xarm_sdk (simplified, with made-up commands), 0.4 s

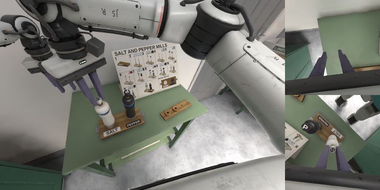R 408 96 206, 0 0 -100, -69 73 0, 23. L 580 280 141, 0 0 -100, 21 -98 0, 40. Base. Camera 148 -17 470, 68 -14 -72, -21 -98 0
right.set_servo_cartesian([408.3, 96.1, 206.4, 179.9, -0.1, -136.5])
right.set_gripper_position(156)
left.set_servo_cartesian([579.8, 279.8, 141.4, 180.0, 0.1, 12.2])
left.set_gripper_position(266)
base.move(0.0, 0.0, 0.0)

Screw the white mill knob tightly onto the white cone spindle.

right.set_servo_cartesian([408.1, 96.0, 206.4, 180.0, -0.1, -160.6])
right.set_gripper_position(116)
left.set_servo_cartesian([579.8, 279.8, 141.4, 179.9, 0.0, 12.2])
